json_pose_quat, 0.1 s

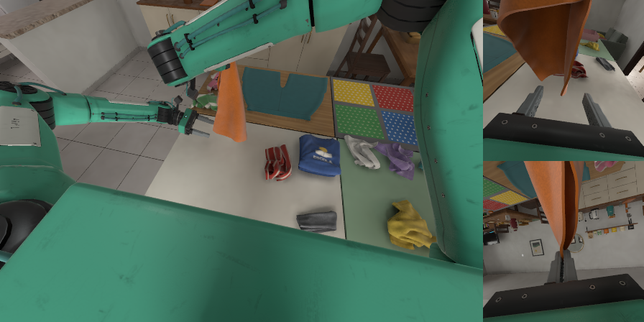R 617 166 1279, 93 -25 -26, 26 97 0, 3. L 591 265 958, 5 -95 -31, -100 -6 1, 71. Base. Head 12 58. Camera 123 18 1501, 51 11 -85, 21 -98 0
{"right": {"position": [0.617, 0.166, 1.279], "rotation": [0.604, 0.105, 0.786, -0.079], "gripper": 0.003}, "left": {"position": [0.591, 0.265, 0.958], "rotation": [0.405, 0.590, -0.553, 0.426], "gripper": 0.071}, "base": [0.000, 0.000, 0.000], "head": [0.208, 1.013]}

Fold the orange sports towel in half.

{"right": {"gripper": 0.000}, "left": {"position": [0.591, 0.254, 0.955]}}
